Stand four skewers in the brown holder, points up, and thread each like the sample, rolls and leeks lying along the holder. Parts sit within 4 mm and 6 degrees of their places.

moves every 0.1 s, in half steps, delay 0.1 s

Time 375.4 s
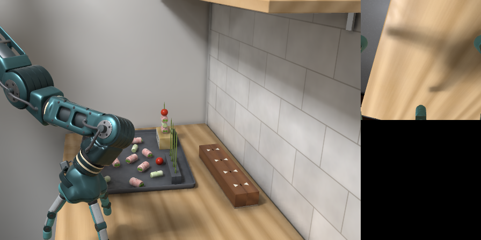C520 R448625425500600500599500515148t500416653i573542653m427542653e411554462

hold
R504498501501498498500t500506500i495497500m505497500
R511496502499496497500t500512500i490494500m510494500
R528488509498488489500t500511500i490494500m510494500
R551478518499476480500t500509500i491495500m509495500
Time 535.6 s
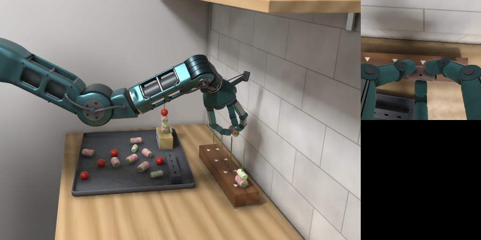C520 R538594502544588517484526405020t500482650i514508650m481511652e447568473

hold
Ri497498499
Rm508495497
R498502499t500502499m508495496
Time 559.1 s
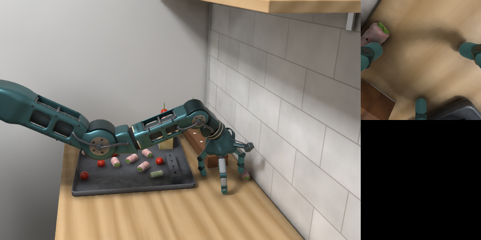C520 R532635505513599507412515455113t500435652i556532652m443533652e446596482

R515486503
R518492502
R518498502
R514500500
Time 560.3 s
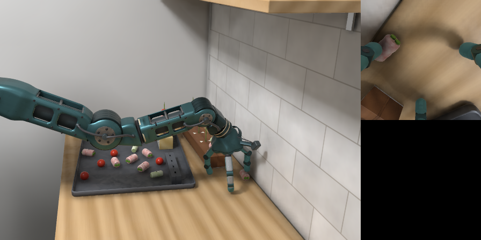C520 R537634506513599507412514455114t500434652i556532652m443533652e449589483

R496502499
R493500500
R488498499
R487498498t500501501
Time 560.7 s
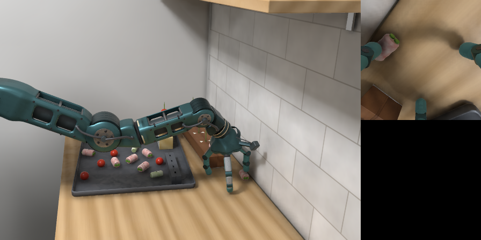C520 R536634506513599507412515455114t500434652i556532652m443533652e449590483

R487500498
R487502498
R487502498t500501500
R491498499
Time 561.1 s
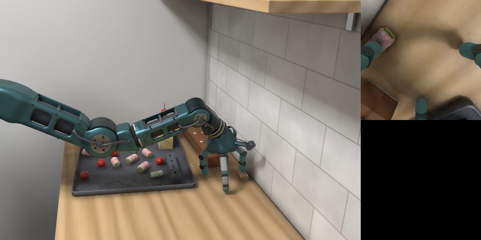C520 R533634506513599507412515455114t500434653i556532652m443533652e447594482

R497492501
R509490501
R516492501
R512496501
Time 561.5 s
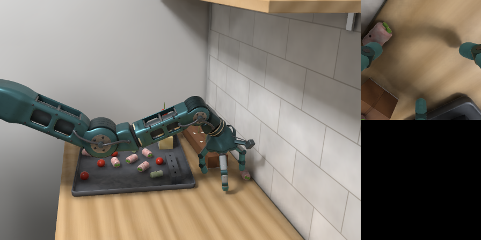C520 R533633506513599507412515455114t500435653i556532652m443533652e447594483

hold
hold
hold
R509502501
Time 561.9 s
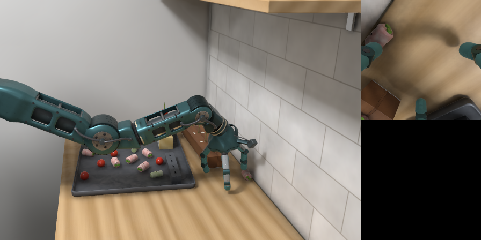C520 R534633506513599507412514455114t500435653i556532652m443533652e448592483

R518502502
R516504501
R507508500
R501508498
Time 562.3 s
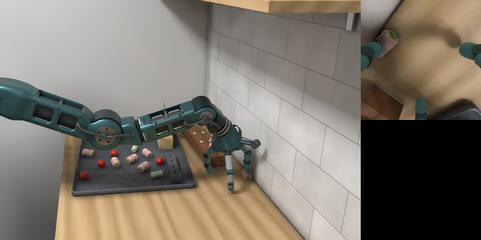C520 R537634506512599507412514455113t500435653i556532652m443533652e450589483

R500506500
R500504500
hold
hold
